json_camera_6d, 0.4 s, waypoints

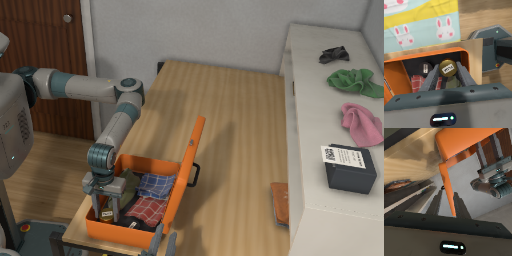R -73 300 1079, 13 -50 86, -77 -60 -24, 36. L -288 296 1282, -6 82 57, -98 -16 12, 54. Base. Camera 1068, 6 -82 -57
{"right": {"position": [-0.073, 0.300, 1.079], "rotation": [-0.632, 0.624, 0.460, -0.765, -0.598, -0.240], "gripper": 0.036}, "left": {"position": [-0.288, 0.296, 1.282], "rotation": [-0.190, 0.554, -0.810, -0.980, -0.161, 0.120], "gripper": 0.054}, "base": [0.000, 0.000, 0.000]}

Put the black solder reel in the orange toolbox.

{"right": {"position": [-0.073, 0.301, 1.079], "rotation": [-0.632, 0.624, 0.460, -0.765, -0.598, -0.240], "gripper": 0.036}, "left": {"position": [-0.290, 0.318, 1.297], "rotation": [-0.190, 0.553, -0.811, -0.980, -0.160, 0.121], "gripper": 0.048}, "base": [0.000, 0.000, 0.000]}
